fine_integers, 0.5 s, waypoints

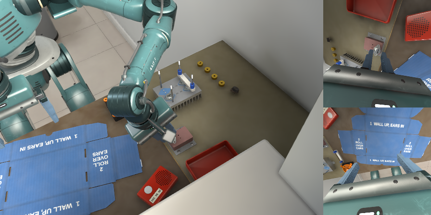R 416 13 988, 0 0 -100, 0 -100 0, 110. L 506 296 840, -1 37 -93, 0 -93 -37, 24. Base. Camera 872 147 1459, -57 23 -79, 49 86 -10
41638,1340,98807,31406,-24,10,11000,50642,29603,84047,-27677,21,212,2373,0,0,0

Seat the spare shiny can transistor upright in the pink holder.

41661,1301,98796,31412,-22,2,11000,51236,29115,83479,-25265,687,2329,2372,-2,-25,-6
